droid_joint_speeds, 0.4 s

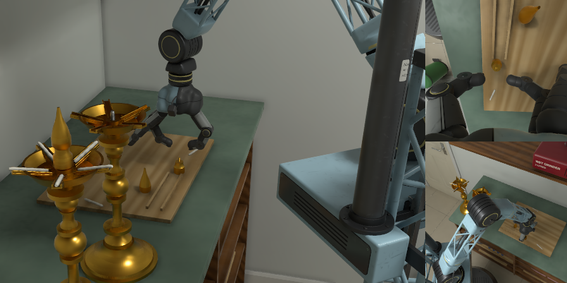R joints -23 33 5 114 -5 33 -20, 586 274 90, 0 0 -100, 61 79 0, 41, tips 0 -34 158, 30 124 157, 0 31 160, -30 125 157. Torso joints 547. Base. Camera -689 796 756, 81 -39 -43, -42 -91 3

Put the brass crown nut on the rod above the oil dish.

[0.00, 0.02, 0.00, 0.00, 0.00, -0.02, 0.00, 0.73, 0.000, 0.000, 0.000, 0.000, 0.000, 0.000, 0.000, 0.000, 0.000, 0.000, 0.000, 0.000, 0.000, 0.000, 0.000, 0.000]
